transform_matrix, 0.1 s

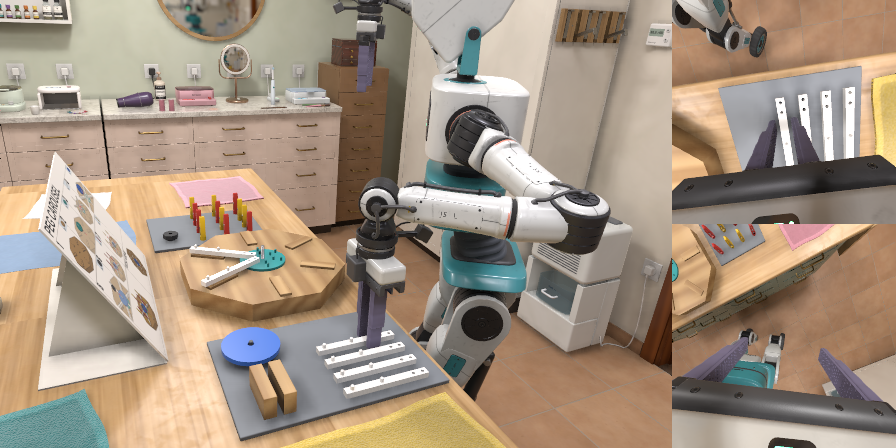R 329 -174 1250, 0 0 -100, 0 -100 0, 128. L 213 523 902, 0 0 -100, -55 83 0, 27. Base. Camera 158 1313 1442, 14 -91 -38, -98 -17 5
right matrix: 1.000 0.000 0.000 0.329 0.000 -1.000 0.001 -0.174 0.000 -0.001 -1.000 1.250; gripper: 0.128
left matrix: -0.832 -0.554 -0.001 0.213 -0.554 0.832 0.000 0.523 0.001 0.000 -1.000 0.902; gripper: 0.027
base: 0.000 0.000 0.000

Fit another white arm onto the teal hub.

left matrix: -0.832 -0.555 0.001 0.213 -0.555 0.832 0.000 0.523 -0.001 0.000 -1.000 0.902; gripper: 0.000
